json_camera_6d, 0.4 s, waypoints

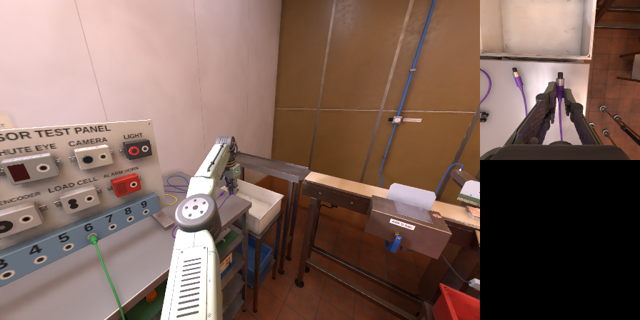R -33 150 788, 11 88 46, 80 20 -56, 13. Base. Head -22 19. Camera 1353, 0 -94 -33
{"arm": {"position": [-0.033, 0.150, 0.788], "rotation": [0.588, -0.426, 0.688, 0.802, 0.196, -0.565], "gripper": 0.013}, "base": [0.000, 0.000, 0.000], "head": [-0.391, 0.338]}

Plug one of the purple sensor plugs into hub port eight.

{"arm": {"position": [-0.033, 0.150, 0.788], "rotation": [0.597, -0.423, 0.681, 0.795, 0.199, -0.573], "gripper": 0.000}, "base": [0.000, 0.000, 0.000], "head": [-0.391, 0.338]}
